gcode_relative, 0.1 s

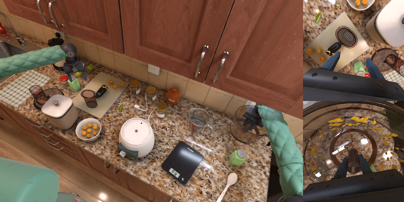R 905 -560 171, 0 -1 -100, -30 -95 1, 34. L 723 491 228, -6 -3 -100, -61 79 1, 78. Camera 150 -266 1092, 57 24 -79, 43 -90 3

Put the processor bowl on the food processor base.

T1 G91 G1 X-17.4 Y13.5 Z9.6 A-0.1 B0.0 C-3.7 S24.7
T2 G91 G1 X18.3 Y-8.3 Z-17.4 A-1.0 B0.8 C-6.5 S78.0
